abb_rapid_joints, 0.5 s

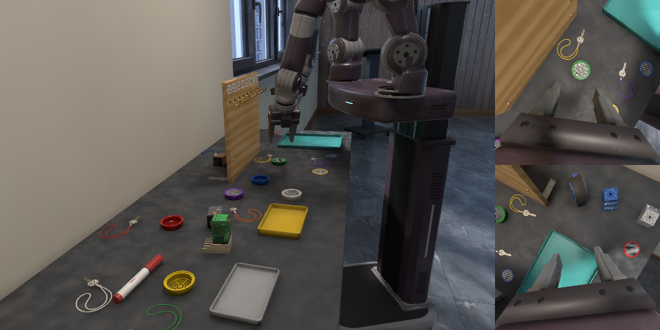R joints 73 2 54 113 -112 -27 -153, 221 -398 142, 41 11 -91, 24 -97 -1, 62. L joints -23 15 50 98 78 24 36, 346 -29 118, 0 -43 -90, -100 2 -1, 62. Torso joints 760. Base. Camera 620 1101 429, -13 -93 -33, -99 15 -4
T_ROB_R: MoveAbsJ [73.3,1.7,53.9,113.0,-112.0,-27.0,-152.7], vmax, fine, tool0;
T_ROB_R: g_MoveTo 62.0;
T_ROB_L: MoveAbsJ [-22.8,15.4,50.4,98.3,78.5,24.1,36.3], vmax, fine, tool0;
T_ROB_L: g_MoveTo 62.0;
Set_torso [760.1];
Set_base [0.0,0.0,0.0];

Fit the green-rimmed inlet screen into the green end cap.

T_ROB_R: MoveAbsJ [73.3,1.7,53.9,112.9,-112.0,-27.0,-152.7], vmax, fine, tool0;
T_ROB_L: MoveAbsJ [-5.0,7.3,44.0,111.0,69.4,25.6,41.6], vmax, fine, tool0;
Set_base [0.0,-0.1,0.0];
